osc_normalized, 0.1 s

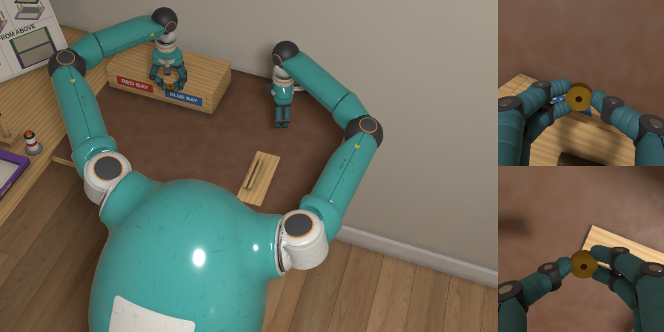R 564 -47 146, 0 -1 -100, -91 -42 0, 16, tips 0 -16 144, 12 17 146, -12 17 145. L 575 303 148, 0 0 -100, -37 93 0, 16, tips 0 17 144, 12 -18 146, -12 -15 146. Base. Camera -642 -323 1349, 63 19 -75, 33 -94 4

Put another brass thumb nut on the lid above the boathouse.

[0.000, 0.000, 0.000, 0.000, 0.000, 0.000, 0.98, 0.000, 0.000, 0.000, 0.000, 0.000, 0.000, 0.000, 0.000, 0.000, 0.000, 0.000, 0.000, 0.000, 0.000, 0.000, 0.98, 0.000, 0.000, 0.000, 0.000, 0.000, 0.000, 0.000, 0.000, 0.000, 0.047, 0.074, 0.000]
